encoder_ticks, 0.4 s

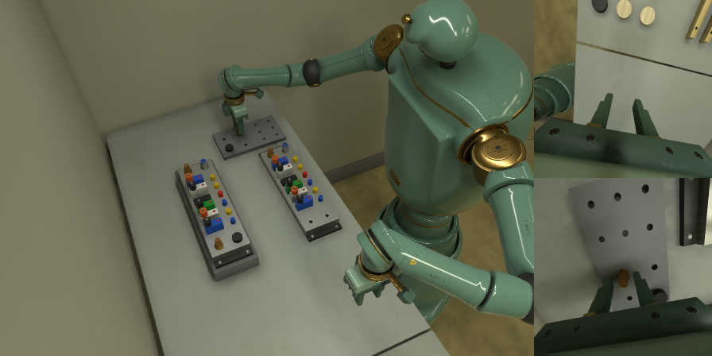R joints 49 39 -21 77 96 -135 -128, 539 -415 849, 0 0 -100, -11 99 0, 36. L joints 78 73 -61 116 132 -125 2, 424 367 982, 0 0 -100, 99 11 0, 36. Torso joints 291. Camera 722 759 1920, -15 -64 -75, -96 28 -5
2604,2496,1812,2925,3141,510,589,36,2936,2876,1352,3366,3548,627,2067,36,291

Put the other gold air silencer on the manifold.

2581,2474,1834,2910,3086,541,549,36,2934,2875,1351,3365,3545,629,2065,36,292
